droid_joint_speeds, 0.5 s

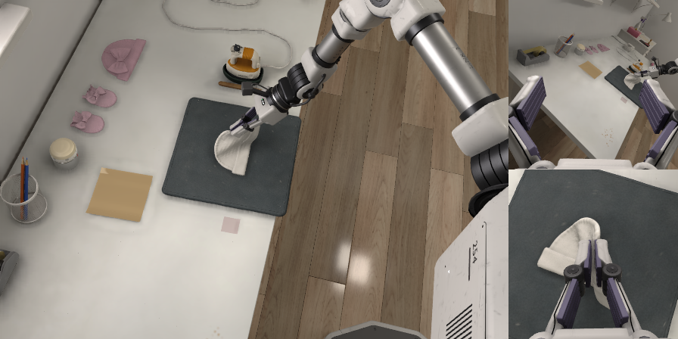R joints 115 47 98 102 -23 9, 580 -455 88, 62 28 -73, 41 -91 -1, 3. L joints 133 48 93 65 -65 62, 614 356 360, 53 -85 -7, -75 -50 43, 96. Torso joints 692. Camera 441 356 1229, 5 -53 -85, -97 -22 7

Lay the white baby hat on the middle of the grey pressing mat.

[-0.35, -0.12, -0.35, -0.16, -0.23, 0.30, 1.00, 0.00, 0.00, 0.00, 0.00, 0.00, 0.00, 0.00, 0.000]
